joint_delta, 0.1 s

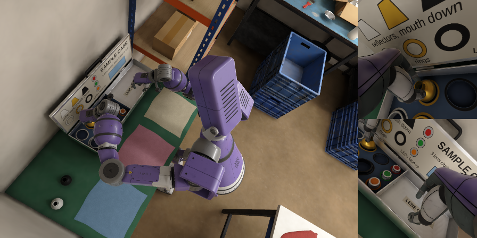R joints 53 24 -17 126 28 -105 21, 485 -151 142, 0 0 -100, 98 20 0, 22, tips 15 21 124, 15 73 125, 6 44 74, -10 40 66. L joints 100 28 -86 87 -140 85 -90, 612 119 78, 0 0 -100, -88 -48 0, 9, tips 15 -30 124, 16 -62 126, 7 -45 63, -10 -42 56. Torso joints 441. Base. Camera 253 411 1175, -3 -45 -89, -87 -42 25

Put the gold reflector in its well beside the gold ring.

R500500500500500500500501t500501500i500499500m500500500r500500500 L496500497497496494501491t501490497i501509497m500500501r500500500 B500500500
